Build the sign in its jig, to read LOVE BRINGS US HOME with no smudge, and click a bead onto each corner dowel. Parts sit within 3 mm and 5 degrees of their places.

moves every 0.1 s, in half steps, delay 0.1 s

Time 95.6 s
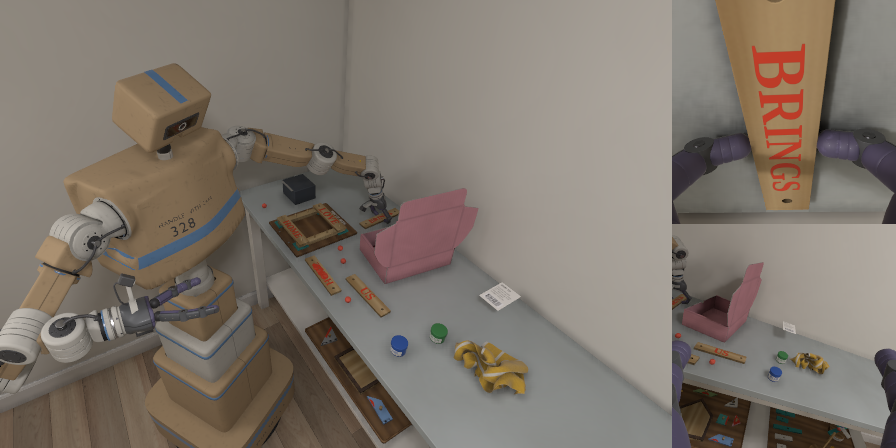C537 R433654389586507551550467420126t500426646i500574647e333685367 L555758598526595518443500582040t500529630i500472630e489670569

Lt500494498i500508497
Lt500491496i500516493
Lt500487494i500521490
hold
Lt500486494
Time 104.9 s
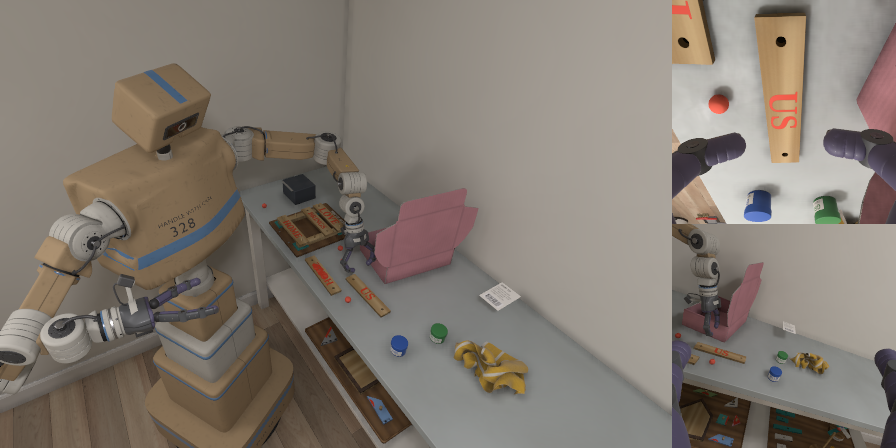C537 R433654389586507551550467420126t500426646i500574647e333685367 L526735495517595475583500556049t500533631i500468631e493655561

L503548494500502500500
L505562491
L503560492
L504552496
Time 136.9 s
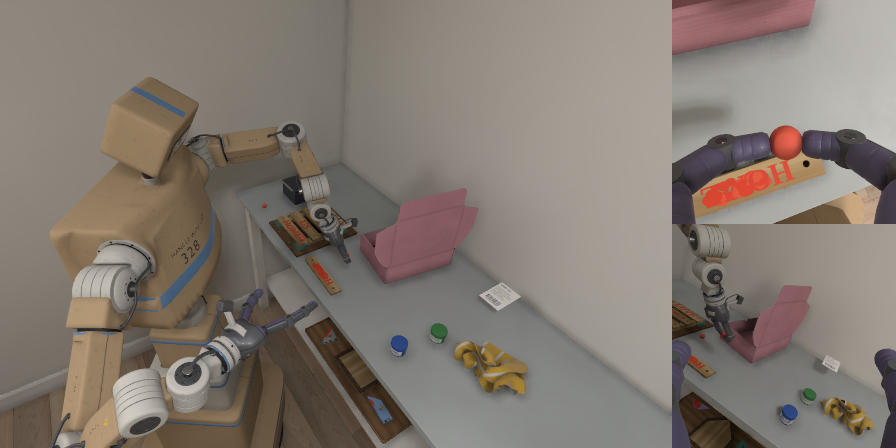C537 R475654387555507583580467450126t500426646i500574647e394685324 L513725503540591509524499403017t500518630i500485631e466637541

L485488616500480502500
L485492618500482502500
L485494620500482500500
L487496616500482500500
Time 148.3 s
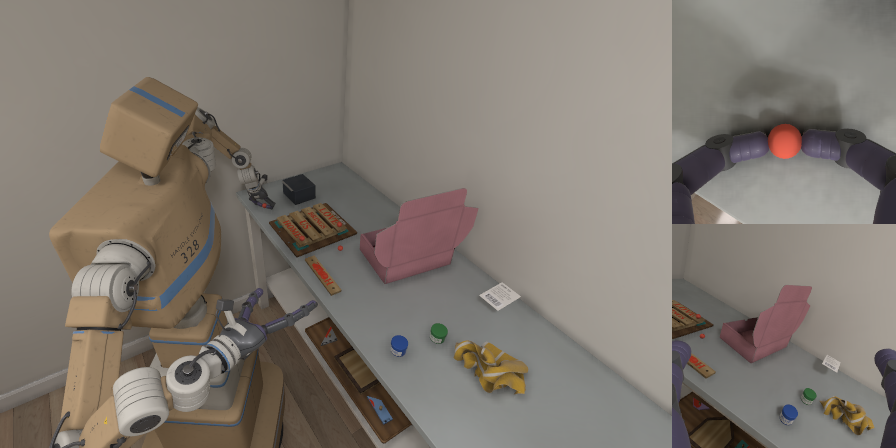C537 R475654387555507583580467450126t500426646i500574647e394685324 L425757615516591537592500460019t500519631i500483631e375652597

Lt500497498i500505498
Lt500497499
hold
hold
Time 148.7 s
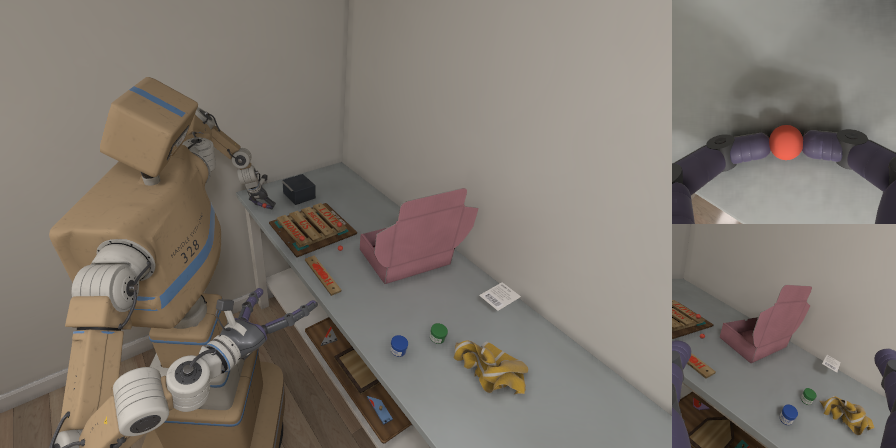C537 R475654387555507583580467450126t500426646i500574647e394685324 L425757615516591537592500460018t500519629i500484630e375652597

L498480498t500497499
L500460498
L504432498500502500500e469484491
L512408497500506500500e467480492
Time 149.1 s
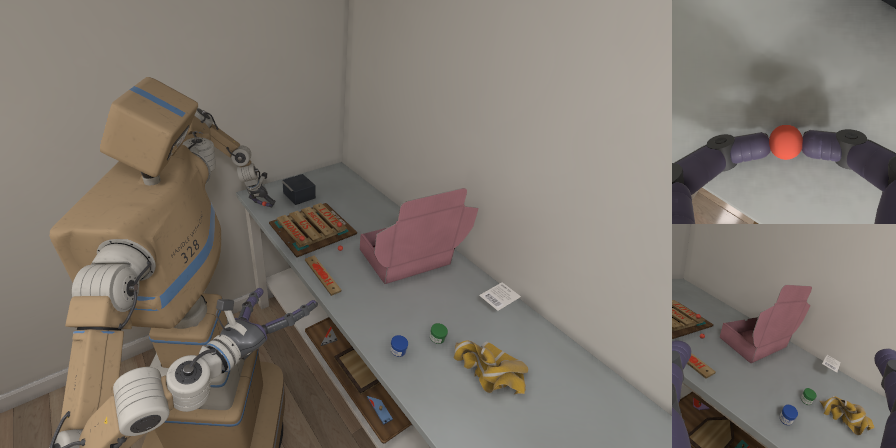C537 R475654387555507583580467450126t500426646i500574647e394685324 L425753615517591537592500460018t500519630i500484630e373650596

L524396495500512500500e479478490
L539402492500518502500e504482502
L565422487500524502500
L589444484500528500500
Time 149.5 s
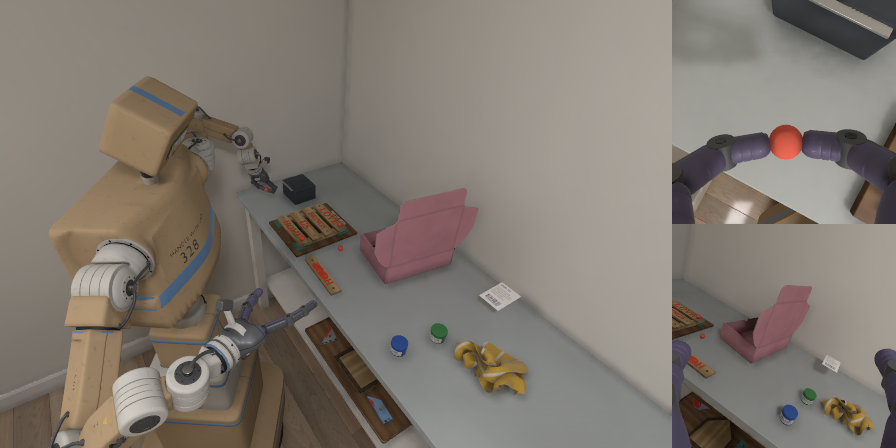C537 R475654387555507583580467450126t500426646i500574647e394684324 L431733614520591535588499452018t500518630i500484630e368646594

L603464481500532500500
L608478478500534500500
L606486478500530500500e586512513
L608490478502530500500e589514508
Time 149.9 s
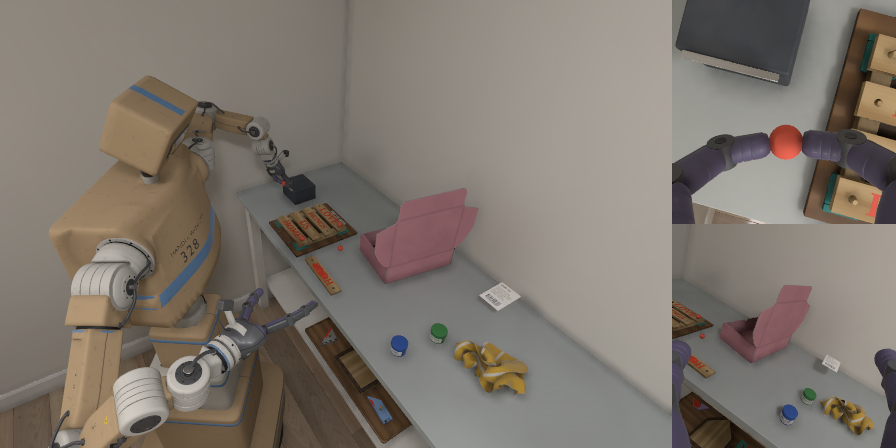C537 R475654387555507583580467450126t500426646i500574647e394684324 L452725610527592530575500433018t500518630i500484630e383645599

L604500478502528500500
L602510479500526498500
L581534483500520498500
L555552488500512498500
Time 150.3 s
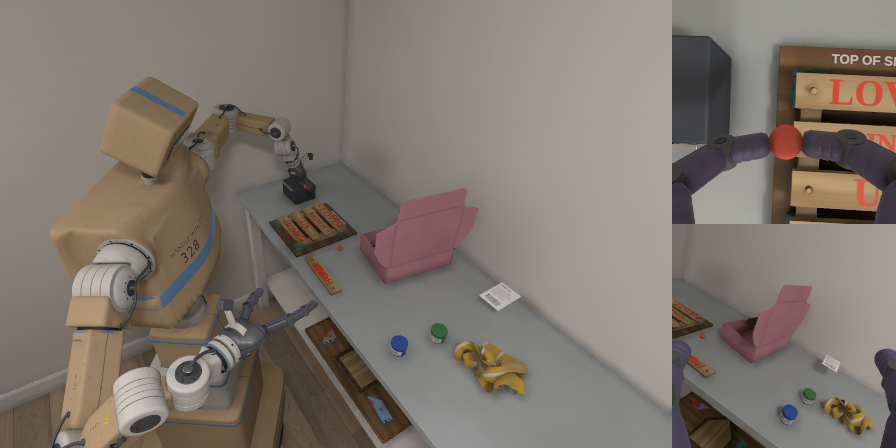C537 R475654387555507583580467450126t500426646i500574647e394685324 L476725605532592524559500419018t500518630i500484630e402648599

L526546495502506498500
L504530500
L496514500
hold
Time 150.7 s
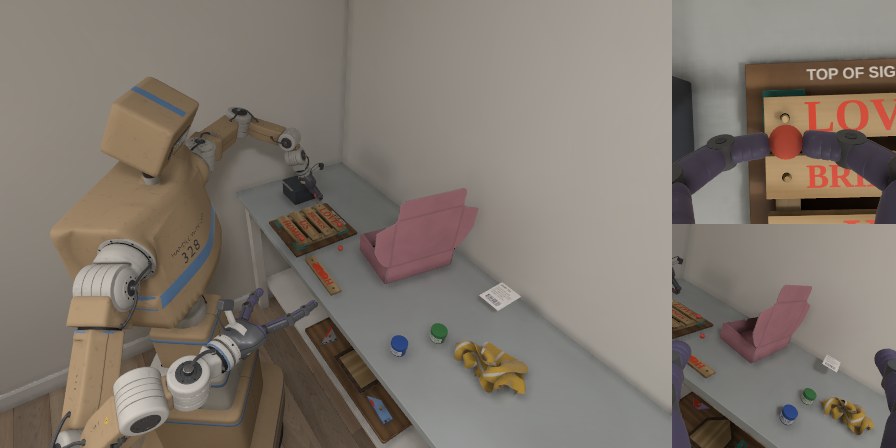C537 R475654387555507583580467450126t500426646i500574647e394685324 L484735604534591522554500416018t500518630i500484630e410650598

L498498498
hold
hold
hold
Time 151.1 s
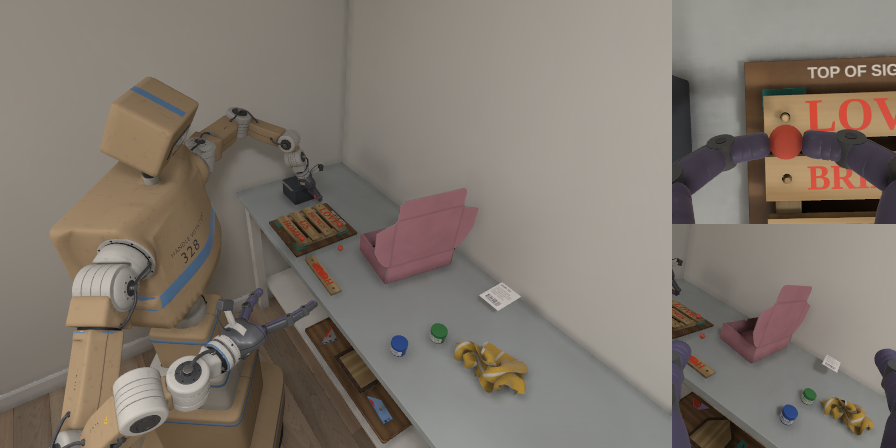C537 R475654387555507583580467450126t500426646i500574647e394685324 L484736604534591522554500416018t500518630i500484630e410650598

L507504507498500500500
L515514512
L513530509
L507540505
L500532502500500500500
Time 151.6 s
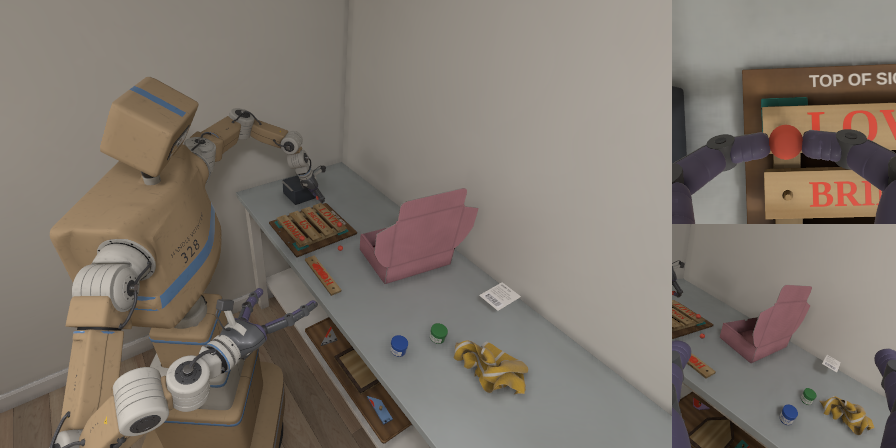C537 R475654387555507583580467450126t500426646i500574647e394685324 L486740605534592521554499416018t500518630i500484630e413652597

L498520500
L498512500
L498510498
L498508498
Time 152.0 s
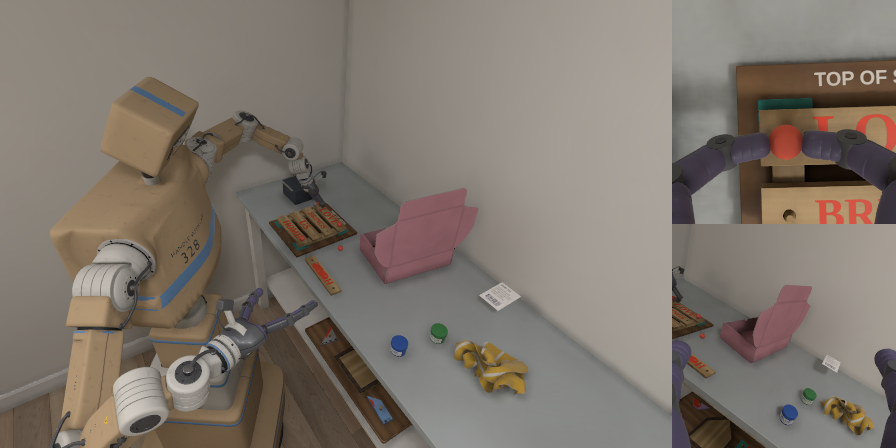C537 R475654387555507583580467450126t500426646i500574647e394685324 L487746606534592521554500416018t500518630i500484630e415653596

L498506498
hold
hold
hold
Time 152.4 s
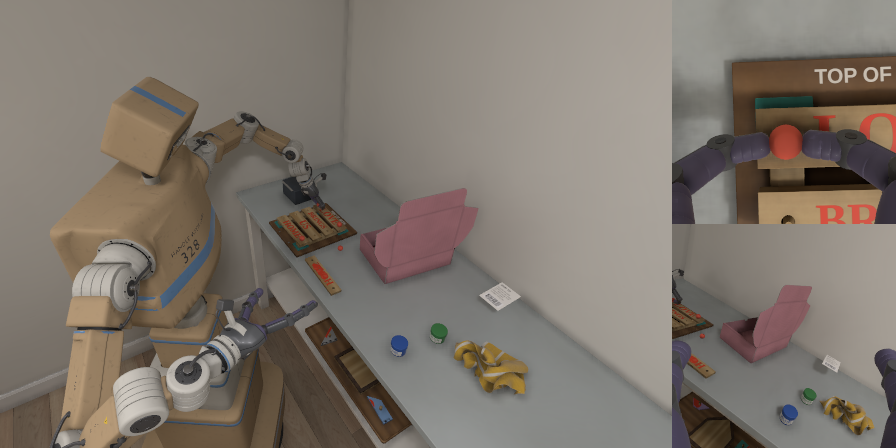C537 R475654387555507583580467450126t500426646i500574647e394685324 L487747606534592521554500416018t500518630i500484630e416654596

hold
Lt500498499i500503499
L498494500t500499500i500501500
Lt500501500i500499500
L498490498t500503500i500497500
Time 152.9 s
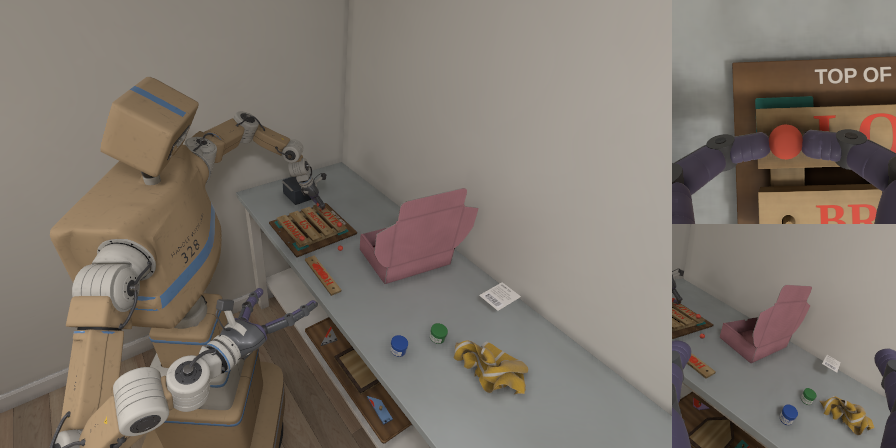C537 R475654387555507583580467450126t500426646i500574647e394685324 L487747606534592521554499416018t500519630i500484630e416654596

L500480498t500506500i500495500
L503470494t500507500i500492500
L510472483t500503500i500494500
L515480474
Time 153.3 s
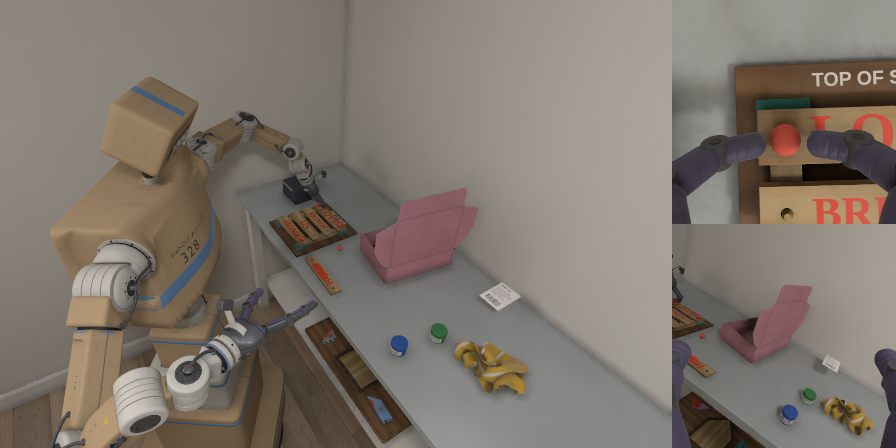C537 R475654387555507583580467450126t500426646i500574647e394685324 L487744605534592521554499416028t500524630i500480631e415653596

L514492476i500499500
L510502483
L505512491
L500520498
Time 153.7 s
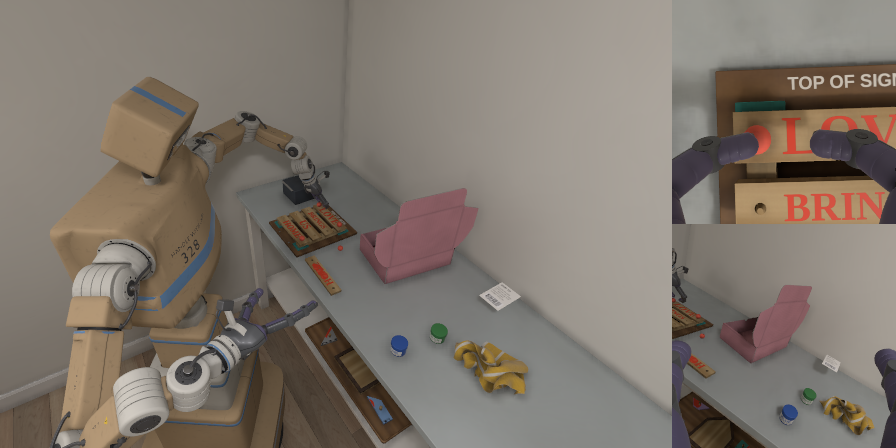C537 R475654387555507583580467450126t500426646i500574647e394685324 L490742601534592521554500416032t500525630i500476631e418653596

L498520500
L496522498
L498524498i500498504
L498524496
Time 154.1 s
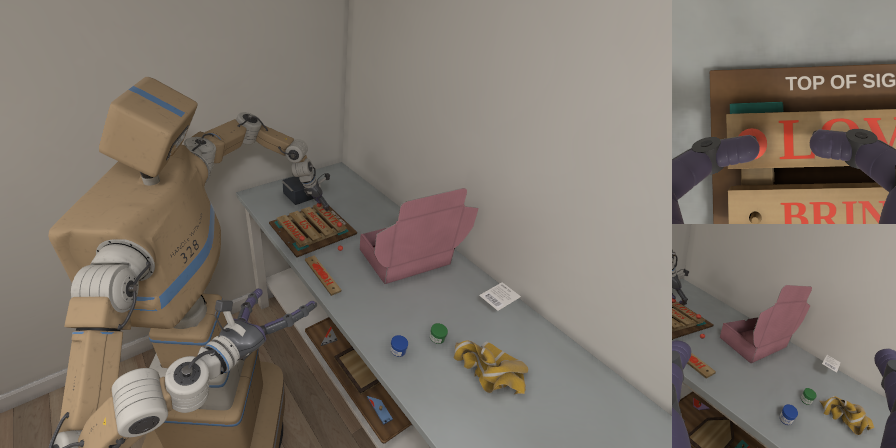C537 R475654386555507583580467450126t500426646i500574647e394685324 L491745601534591522554500416031t500525630i500477627e419655595

L496524496i500498507
L496522496i500498508
L496510496i500498509
L496496496i500498510
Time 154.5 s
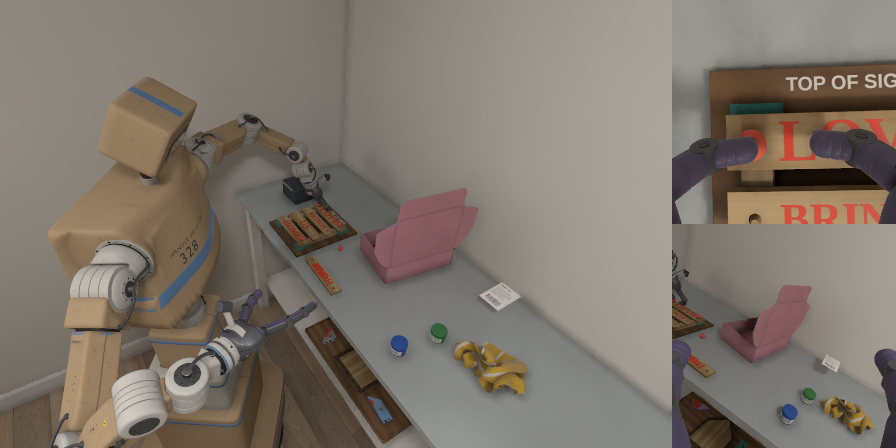C537 R475654386555507583580467450126t500426646i500574647e394685324 L491745601534591523554501416032t500524630i500476626e420655595

L496484498i500498509
L498478500
L498484502
L496490500i500501497
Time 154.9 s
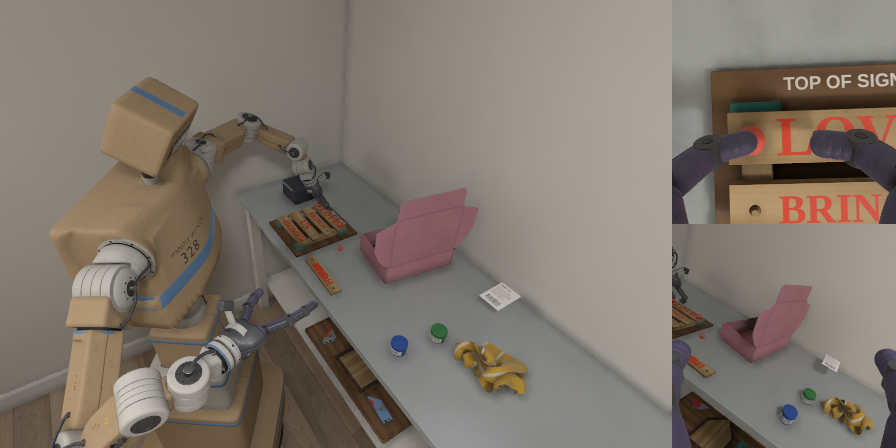C537 R475654387555507583580467450126t500426646i500574647e394685324 L491742601534592522554500416034t500525630i500474635e419654595

Li500502495
hold
L498494498
L496482498i500500499
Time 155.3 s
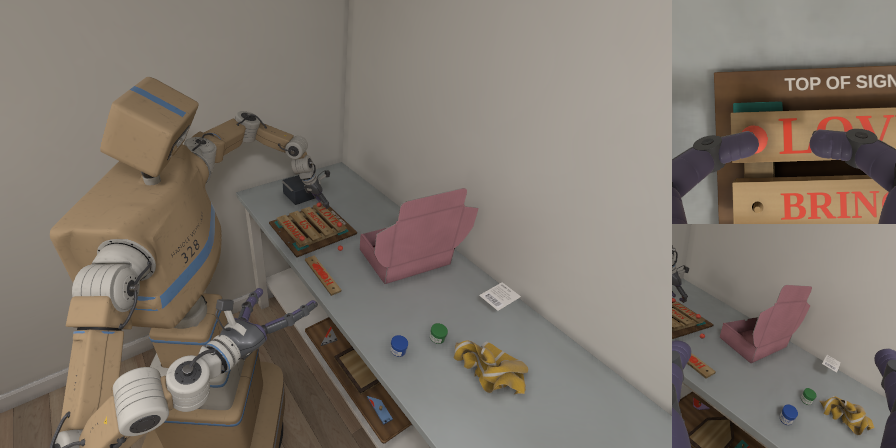C537 R475654387555507583580467450126t500426646i500574647e394685324 L490741601534592521554500416032t500525630i500476632e418653596

L492464497500498500500
L479436496498494502500
L461418496498486502500
L435432497496470504500
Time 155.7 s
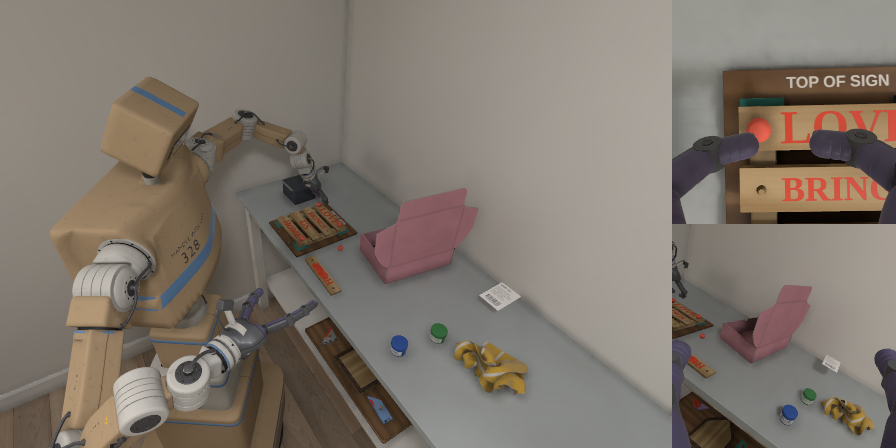C537 R475654387555507583580467450126t500426646i500574647e394685324 L488734600533592521555499417032t500524630i500476631e415651597

L416460501492456505500
L408492506490448501500
L406514506490444499500
L406522506492440499500
